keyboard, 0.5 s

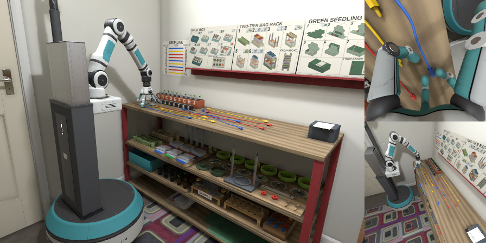R -263 373 1782, 2 100 -2, -88 3 48, 47, tips 0 -31 133, 113 -37 129, 18 25 133, -18 25 133, -113 -37 129. Base. Camera 1173, 1 27 96, 100 -2 0

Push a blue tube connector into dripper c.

> f4 x1
